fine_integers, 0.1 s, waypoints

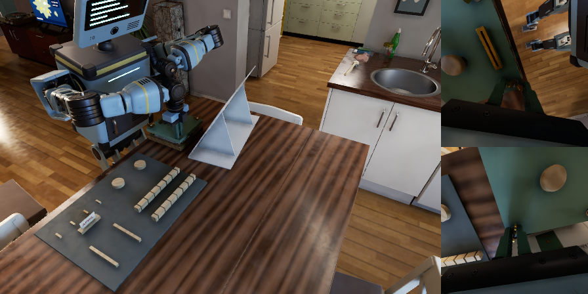R 429 -28 78, -1 0 -100, -8 100 0, 11. L 269 102 77, -1 0 -100, -88 47 1, 34. Base. Camera 1129 -713 780, -45 64 -63, 82 57 0
42914,-2835,7841,1200,-31293,-47,1088,26904,10204,7750,16070,-26899,-44,3359,0,0,0

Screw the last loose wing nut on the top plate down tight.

42932,-2850,7786,1126,-31314,-12,780,26928,10185,7808,16050,-26910,-51,2858,5,2,-1
